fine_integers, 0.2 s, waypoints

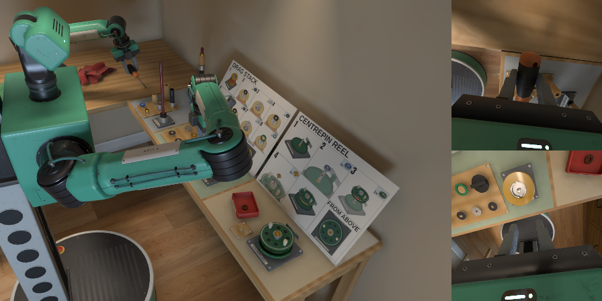R 490 -63 186, 0 1 -100, 5 -100 -1, 32. L 379 560 158, 21 9 -97, 96 14 22, 33. Base. Camera 136 -982 949, 34 70 -63, 92 -39 6
49011,-6287,18600,-31344,-711,-56,3166,37928,55996,15802,19679,22879,3124,3326,0,0,0

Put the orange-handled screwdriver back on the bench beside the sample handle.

48972,-6318,18622,-31344,-710,-54,3166,43169,58428,15759,19656,22856,3218,2363,-1,-4,1
